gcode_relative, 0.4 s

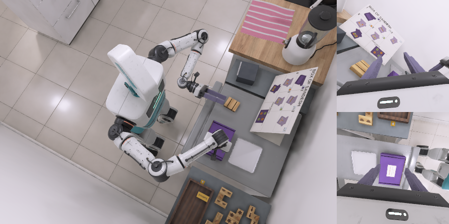R 517 -90 1046, 0 1 -100, -100 6 0, 90. L 465 185 1027, 100 -4 -2, -1 -62 78, 80. Base. Camera 480 -330 2388, -20 23 -95, 91 40 -9

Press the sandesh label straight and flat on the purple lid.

M2
